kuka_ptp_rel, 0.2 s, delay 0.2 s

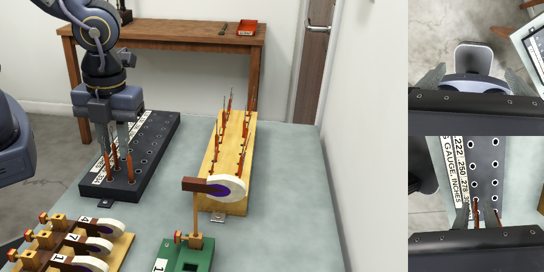R joints 37 -1 -6 125 -21 44 110, 243 -418 70, 0 1 -100, 66 -76 -1, 24. L joints -42 24 2 83 -15 88 46, 378 -5 286, 0 0 -100, 0 -100 0, 110. Torso joints 468. Camera 23 -953 417, 54 68 -50, 78 -63 0

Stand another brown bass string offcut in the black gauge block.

R: PTP_REL {A1 -1.11, A2 -3.79, A3 1.03, A4 -2.56, A5 1.03, A6 6.64, A7 -0.34}
